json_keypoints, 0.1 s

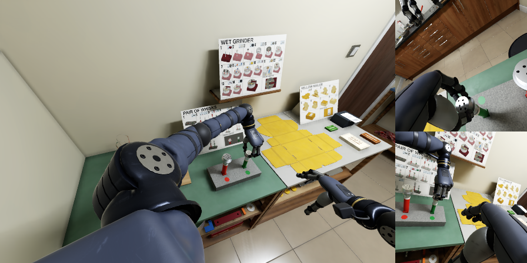R 521 110 280, -8 36 -93, 62 75 23, 96, tips 15 -12 123, 21 106 124, 4 106 125, -13 107 122, -28 104 102. L 569 392 167, 0 -1 -100, -1 100 -1, 23, tips 20 -27 124, 25 -65 125, 5 -66 125, -10 -43 56, -22 -42 51. Base. Head 61 42. Camera 89 73 770, 36 65 -67, 88 -48 0
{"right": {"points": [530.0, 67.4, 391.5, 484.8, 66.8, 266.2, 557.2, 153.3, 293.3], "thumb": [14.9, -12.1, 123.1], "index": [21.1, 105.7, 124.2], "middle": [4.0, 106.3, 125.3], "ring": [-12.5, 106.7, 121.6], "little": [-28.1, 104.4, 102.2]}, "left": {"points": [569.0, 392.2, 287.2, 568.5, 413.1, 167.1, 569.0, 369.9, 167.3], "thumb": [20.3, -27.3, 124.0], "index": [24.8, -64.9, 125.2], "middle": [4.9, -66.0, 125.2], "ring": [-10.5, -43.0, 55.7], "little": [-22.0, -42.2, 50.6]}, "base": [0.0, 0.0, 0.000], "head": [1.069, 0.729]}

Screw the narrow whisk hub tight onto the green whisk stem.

{"right": {"points": [531.2, 67.9, 390.9, 485.8, 67.2, 265.6, 558.3, 153.7, 292.6], "thumb": [14.9, -12.0, 123.1]}, "left": {"points": [571.9, 392.2, 287.8, 571.7, 414.9, 167.7, 572.1, 368.6, 167.9], "thumb": [19.3, -24.3, 124.0], "index": [23.8, -66.9, 125.2], "middle": [4.9, -68.0, 125.2], "ring": [-10.7, -43.2, 55.3], "little": [-21.2, -41.3, 51.4]}}
